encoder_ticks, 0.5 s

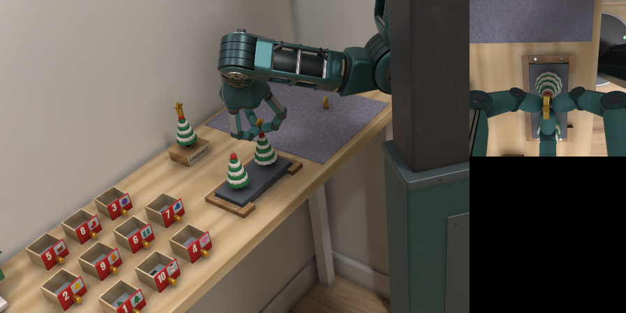R joints -87 2 110 -49 -102 -121, 197 281 956, 15 -14 -98, -97 -18 -13, 8, tips 0 -15 137, 12 7 136, -6 3 135. Torso joints 812. Base. Camera -827 353 1592, 83 -1 -55, -13 -98 -17
1052,2066,3305,1486,887,666,8,0,-15,137,12,7,136,-6,3,135,812,0,0,2048

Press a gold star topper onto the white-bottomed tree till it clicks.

1053,2066,3304,1486,887,667,12,0,-18,137,14,8,137,-8,4,135,813,0,0,2048
